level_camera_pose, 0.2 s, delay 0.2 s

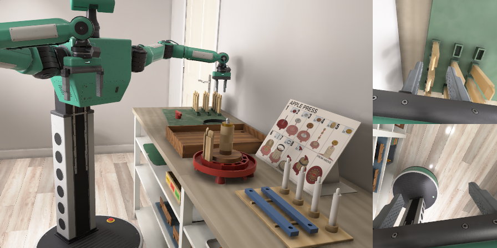R -322 209 1102, 0 100 0, -64 0 -77, 110. L 240 351 2227, 1 100 -1, -98 1 -18, 40. Base. Camera 530, 1 26 97, 100 -5 0
R419552525500600500436500423110 L560588807501600499402501482040 B500500500

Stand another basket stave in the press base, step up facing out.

L560590807
